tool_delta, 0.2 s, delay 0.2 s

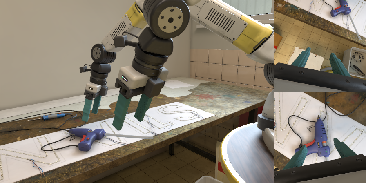R -209 312 884, -30 95 5, 23 1 97, 83. L -27 198 514, -30 90 31, 71 0 70, 61. Camera 422, -1 24 97, 100 4 0

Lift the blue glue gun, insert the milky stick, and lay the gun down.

R493499482500499500500 L500500500500500500500
